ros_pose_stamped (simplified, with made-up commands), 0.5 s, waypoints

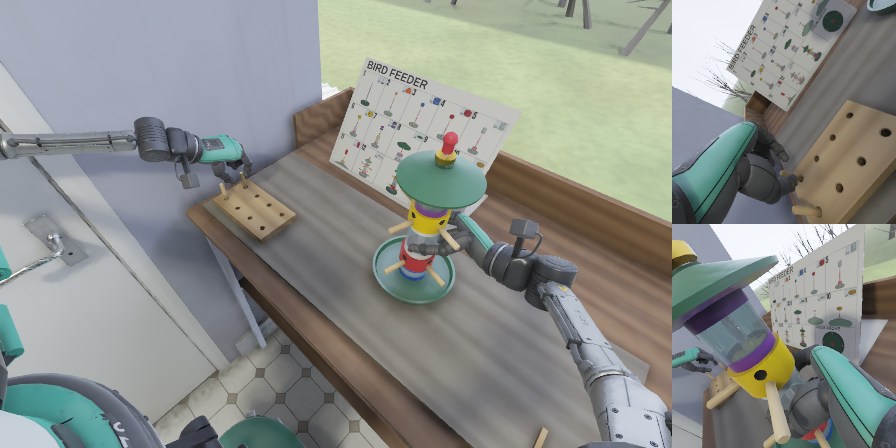R 582 -1 1074, -45 80 -40, 87 49 0, 43, tips 16 17 124, 24 72 125, 7 76 125, -10 43 56, -22 41 51. L 474 434 1043, 23 21 -95, -96 24 -18, 10, tips 15 -29 124, 16 -64 125, 6 -44 74, -10 -40 66, -21 -39 60. Base. Camera 200 -159 1538, 48 47 -74, 69 -73 -1
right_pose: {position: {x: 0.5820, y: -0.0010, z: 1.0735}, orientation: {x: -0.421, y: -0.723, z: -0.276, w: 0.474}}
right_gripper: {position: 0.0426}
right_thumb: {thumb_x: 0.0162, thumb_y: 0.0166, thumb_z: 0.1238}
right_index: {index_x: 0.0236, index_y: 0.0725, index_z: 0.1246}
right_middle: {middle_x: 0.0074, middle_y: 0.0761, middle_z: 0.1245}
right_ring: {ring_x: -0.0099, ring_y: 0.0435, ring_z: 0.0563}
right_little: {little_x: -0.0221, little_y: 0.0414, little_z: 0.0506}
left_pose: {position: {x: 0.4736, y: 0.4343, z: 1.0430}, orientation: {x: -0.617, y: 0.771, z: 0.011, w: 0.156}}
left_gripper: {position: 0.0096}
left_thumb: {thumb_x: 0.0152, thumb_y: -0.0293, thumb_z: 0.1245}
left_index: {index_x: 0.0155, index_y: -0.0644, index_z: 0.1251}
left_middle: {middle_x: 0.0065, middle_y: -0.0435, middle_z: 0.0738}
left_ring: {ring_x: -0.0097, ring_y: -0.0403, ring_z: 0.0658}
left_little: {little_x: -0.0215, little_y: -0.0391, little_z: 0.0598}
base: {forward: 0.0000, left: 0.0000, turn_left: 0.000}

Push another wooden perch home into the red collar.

right_pose: {position: {x: 0.5811, y: -0.0030, z: 1.0722}, orientation: {x: -0.423, y: -0.721, z: -0.274, w: 0.476}}
right_gripper: {position: 0.0278}
right_thumb: {thumb_x: 0.0200, thumb_y: 0.0635, thumb_z: 0.1057}
right_index: {index_x: 0.0210, index_y: 0.0502, index_z: 0.1176}
right_middle: {middle_x: 0.0058, middle_y: 0.0538, middle_z: 0.1167}
right_ring: {ring_x: -0.0099, ring_y: 0.0423, ring_z: 0.0565}
right_little: {little_x: -0.0217, little_y: 0.0414, little_z: 0.0506}
left_pose: {position: {x: 0.4345, y: 0.4649, z: 1.0083}, orientation: {x: -0.608, y: 0.758, z: 0.055, w: 0.229}}
left_gripper: {position: 0.0099}
left_thumb: {thumb_x: 0.0153, thumb_y: -0.0292, thumb_z: 0.1245}
left_index: {index_x: 0.0154, index_y: -0.0644, index_z: 0.1251}
left_middle: {middle_x: 0.0064, middle_y: -0.0433, middle_z: 0.0736}
left_ring: {ring_x: -0.0096, ring_y: -0.0404, ring_z: 0.0658}
left_little: {little_x: -0.0213, little_y: -0.0391, little_z: 0.0599}
